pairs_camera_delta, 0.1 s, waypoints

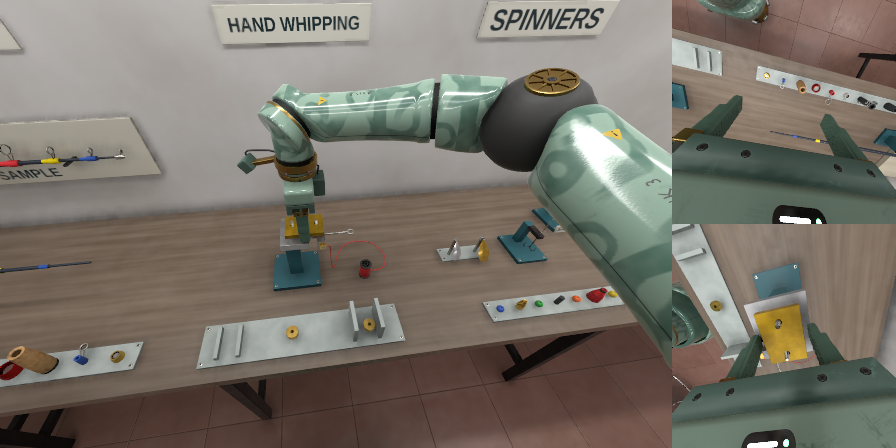R -65 -2 513, 0 71 70, -13 -70 70, 64. L -465 76 265, 0 71 71, -99 10 -10, 110. Base. Head -8 45. Camera 525, 0 -71 -71

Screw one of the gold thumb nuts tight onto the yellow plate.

R: position x=+0 y=-1 z=-1 rotation rx=+0.2 ry=-0.1 rz=+0.0 | L: position x=+0 y=+0 z=+0 | base forward=+0 left=+0 turn_left=+0.0
